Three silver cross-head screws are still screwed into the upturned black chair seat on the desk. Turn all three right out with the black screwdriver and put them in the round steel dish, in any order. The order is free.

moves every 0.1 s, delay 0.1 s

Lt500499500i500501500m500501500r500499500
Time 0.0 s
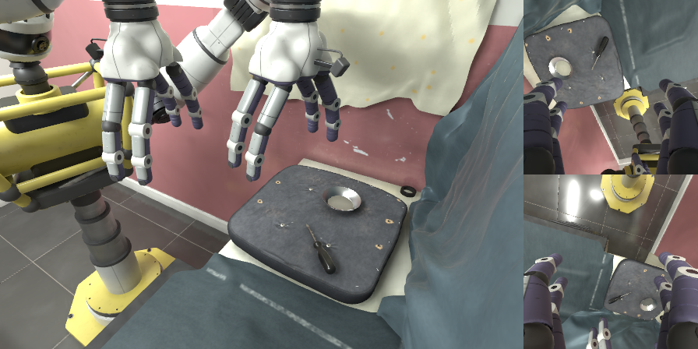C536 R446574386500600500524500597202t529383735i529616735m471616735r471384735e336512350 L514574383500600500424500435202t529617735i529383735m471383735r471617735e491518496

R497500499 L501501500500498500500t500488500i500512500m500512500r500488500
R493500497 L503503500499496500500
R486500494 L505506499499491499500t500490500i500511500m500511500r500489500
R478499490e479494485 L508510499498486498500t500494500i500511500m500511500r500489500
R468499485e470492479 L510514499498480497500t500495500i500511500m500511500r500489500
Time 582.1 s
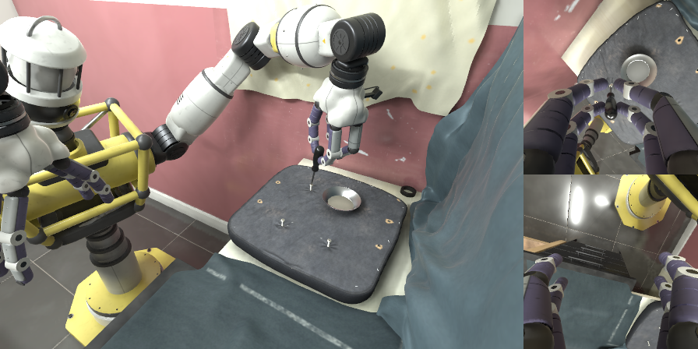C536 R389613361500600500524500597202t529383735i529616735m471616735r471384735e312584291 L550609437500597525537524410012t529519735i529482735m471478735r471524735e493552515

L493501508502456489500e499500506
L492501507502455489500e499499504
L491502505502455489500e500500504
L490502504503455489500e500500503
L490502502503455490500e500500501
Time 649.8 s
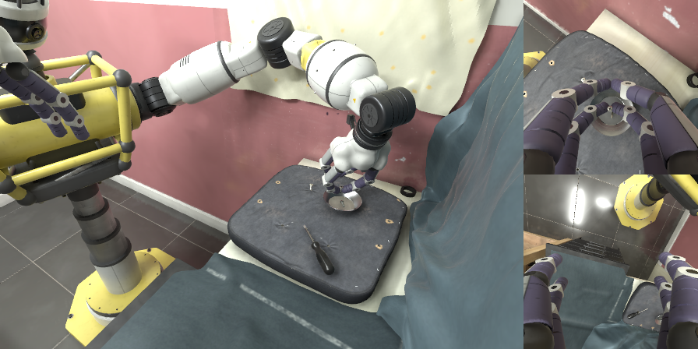C536 R390568361500600500524500597202t529383735i529616735m471616735r471384735e307538297 L564637434494589545599501511000t529512734i529489734m471485734r471513734e515547501

L500512500
L500510500
L500506499
L500504500
hold
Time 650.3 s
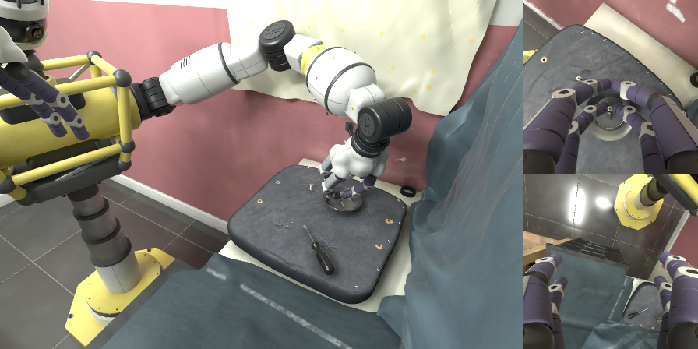C536 R389568361500600500524500597202t529383735i529616735m471616735r471384735e307538297 L564641434495589545599500511000t529512734i529489734m471485734r471513734e516549501

hold
hold
Li500502499r500498499
Lt500503500i500497500m500499500r500502500
Lt500510500i500490500m500493500r500508500
Lt500512501i500487501m500491501r500511501
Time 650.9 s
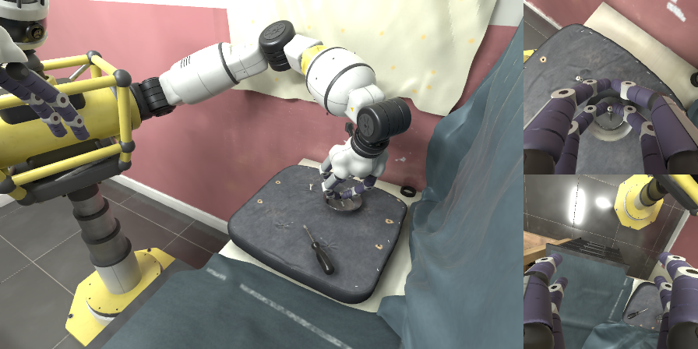C536 R389568361500600500524500597202t529383735i529616735m471616735r471384735e307538297 L564641434495589545599500511001t529513734i529487734m471484734r471514734e516549501

hold
Lt500504500
Li500498500
Lm500499500
hold
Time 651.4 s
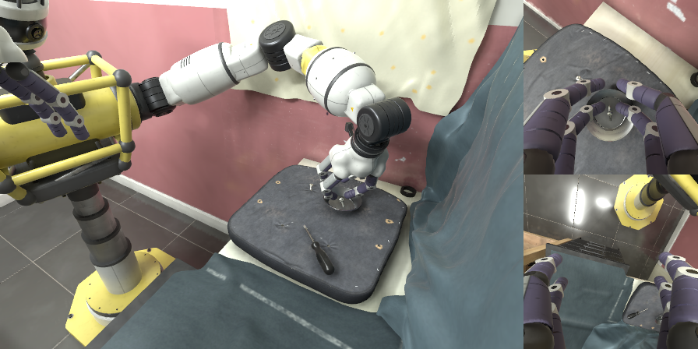C536 R389568361500600500524500597202t529383735i529616735m471616735r471384735e307538297 L564641434495589545599500511024t529524734i529475735m471476735r471524735e516549501

hold
L500498500
L499494500
L497489500502499500500
L495486502503498500500
L489485505505497501500
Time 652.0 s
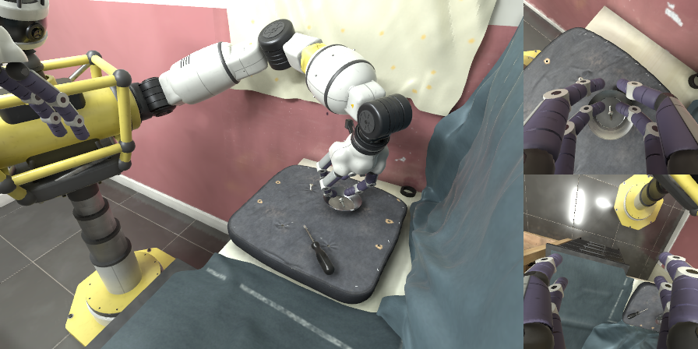C536 R389568361500600500524500597202t529383735i529616735m471616735r471384735e307538297 L563637434495588546599499512024t529525734i529475735m471475735r471524735e515547500

L483487510507495501500
L476491514509492502500
L472495516510490503500e497496496
L472498517509490503500
L472500517509490503500
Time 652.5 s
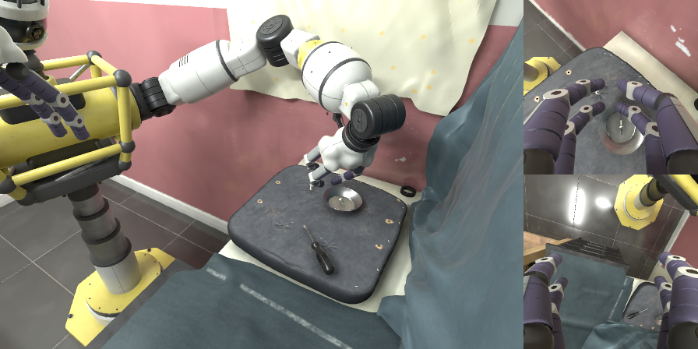C536 R389568361500600500524500597202t529383735i529616735m471616735r471384735e307539297 L549632442486581557596499526024t529525734i529475735m471475735r471524735e514544500

L478503514507492503500e500499500
L485505510505494503500e499498498
L491504505e499499498
L496504502501498502500
hold
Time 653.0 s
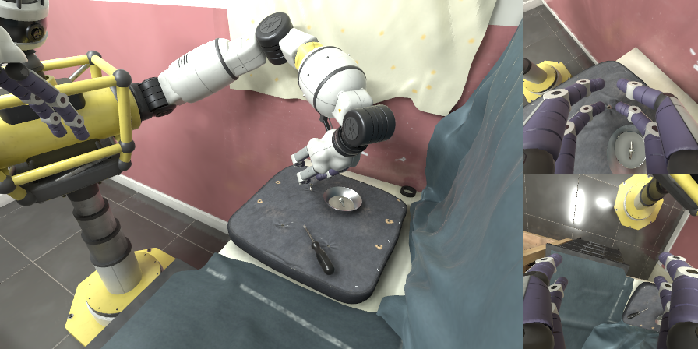C536 R389568361500600500524500597202t529383735i529616735m471616735r471384735e307538297 L542634447479576561594499534024t529525734i529475735m471475735r471524735e514543501

hold
hold
L500503500
L500507500
L499511500
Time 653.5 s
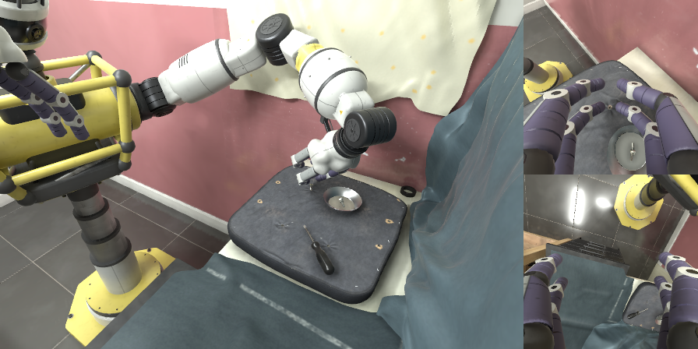C536 R389568361500600500524500597202t529383735i529616735m471616735r471384735e307538297 L542635447477576561594500535024t529525734i529475735m471475735r471524735e514544501

L499513500
L499512500
L500510500
L500506499
L500504499
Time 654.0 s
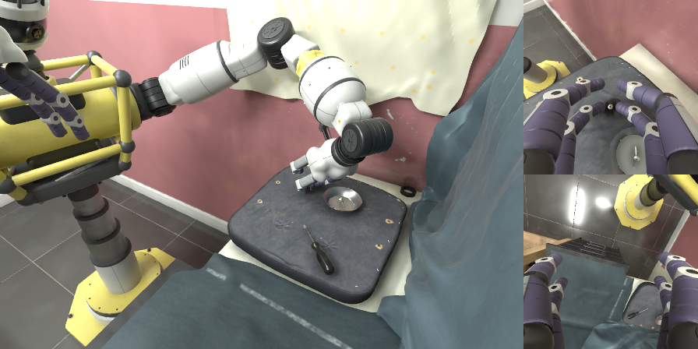C536 R389568361500600500524500597202t529383735i529616735m471616735r471384735e307538297 L541641447477576561594500535024t529525734i529475735m471475735r471524735e515547500

hold
hold
hold
Lt500496500i500506500m500506500r500494500
L500500501
Lt500496501i500506500m500506500r500494500
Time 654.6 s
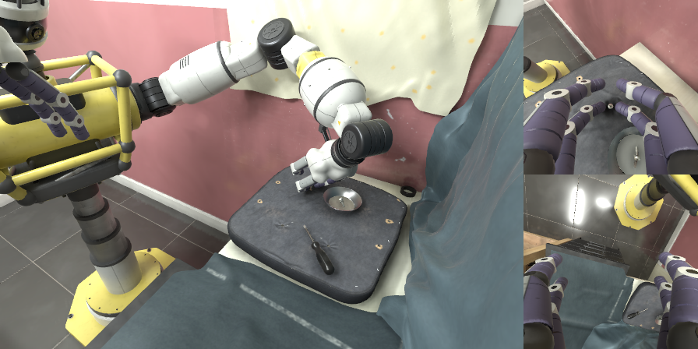C536 R389568361500600500524500597202t529383735i529616735m471616735r471384735e307538297 L541642447477576561594500535019t529522734i529478735m471478735r471522735e515547500

Lt500496501i500506500m500506500r500494500
Lt500495500i500506500m500506500r500494500
Lt500494500i500506500m500501500r500494500
Lt500494499i500506499r500499499
Lt500494500i500505500
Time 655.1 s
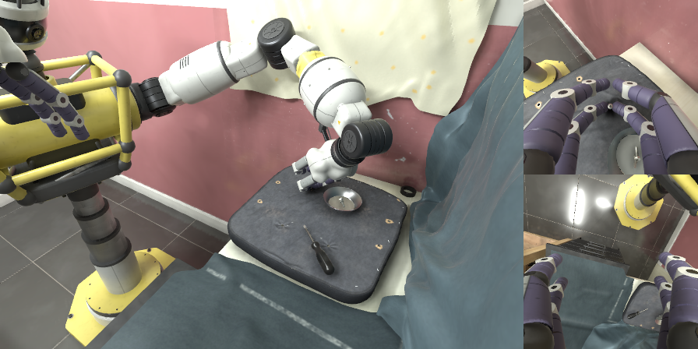C536 R389568361500600500524500597202t529383735i529616735m471616735r471384735e307538297 L541642447477576561594500535003t529515735i529487735m471483735r471514735e515547500

Lt500499499i500502499m500504499r500497499
Lt500497498i500505497m500508497r500491497
Lt500498499i500504498m500507498r500492499
Lt500497499
hold
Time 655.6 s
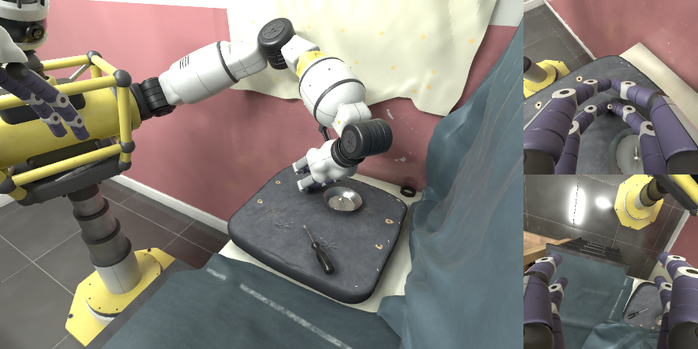C536 R389568361500600500524500597202t529383735i529616735m471616735r471384735e307538297 L541642447477576561594500535000t529512734i529489734m471485735r471512735e515547500

Lr500495498
hold
hold
L500498500
L500495500
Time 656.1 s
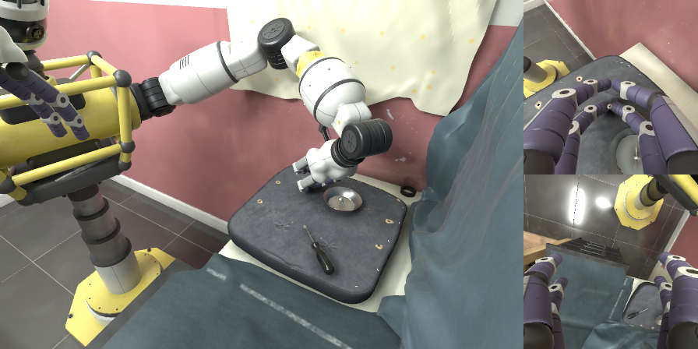C536 R389568361500600500524500597202t529383735i529616735m471616735r471384735e307538297 L541642447477576561594500535000t529512734i529489734m471485735r471512735e515547500

L500492500
L501488499
L503484498
L508483494499501499500
L514486491498503499500
